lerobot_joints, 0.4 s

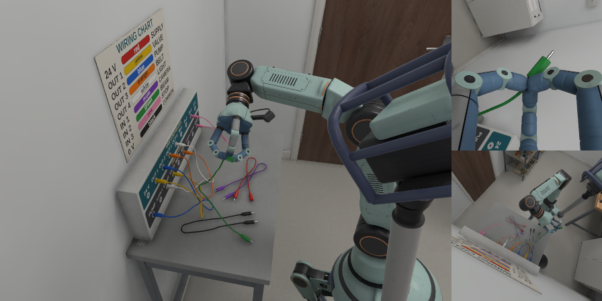R joints 4 0 79 66 108 -53, 370 194 361, -26 89 -39, 62 46 64, 1, tips 0 -8 132, 8 4 129, -6 8 134. Torso joints 89. Base. Camera 131 664 829, 35 -68 -64, -89 -45 -2
{"j1.pos": 4.4, "j2.pos": -0.4, "j3.pos": 79.0, "j4.pos": 66.3, "j5.pos": 108.2, "j6.pos": -53.3, "grip.pos": 1, "thumb_x.pos": 0.0, "thumb_y.pos": -7.6, "thumb_z.pos": 132.5, "index_x.pos": 7.9, "index_y.pos": 4.2, "index_z.pos": 128.9, "middle_x.pos": -5.8, "middle_y.pos": 7.7, "middle_z.pos": 133.5, "t1.pos": 89.2, "forward.pos": 0.0, "left.pos": 0.0, "turn_left.pos": 0.0}

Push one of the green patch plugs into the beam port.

{"j1.pos": 11.0, "j2.pos": -9.6, "j3.pos": 80.0, "j4.pos": 84.4, "j5.pos": 100.1, "j6.pos": -28.9, "grip.pos": 0, "thumb_x.pos": 0.0, "thumb_y.pos": -1.1, "thumb_z.pos": 128.2, "index_x.pos": 5.8, "index_y.pos": 3.4, "index_z.pos": 127.7, "middle_x.pos": 2.4, "middle_y.pos": -1.4, "middle_z.pos": 125.6, "t1.pos": 89.1, "forward.pos": 0.0, "left.pos": 0.0, "turn_left.pos": 0.0}
